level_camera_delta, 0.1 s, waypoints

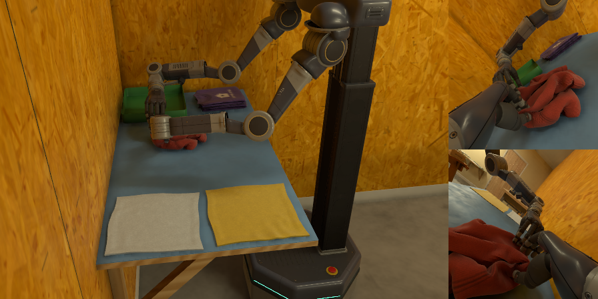R -245 706 1416, 5 90 -44, 10 -44 -89, 42, tips 15 18 124, 21 75 125, 4 75 125, -13 76 121, -28 78 109. L -218 717 1331, -8 90 43, 16 44 -88, 2, tips 16 -34 125, 22 -51 126, 3 -52 127, -13 -48 122, -28 -49 109. Base. Camera 1564, 0 50 87, 100 1 0

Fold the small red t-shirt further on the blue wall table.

R500500500500500500488t500506500i500495500m500495500r500496500l500494500 L500499500500500500498t504463482i496522490m501512493r500501500l500500500 B500500500
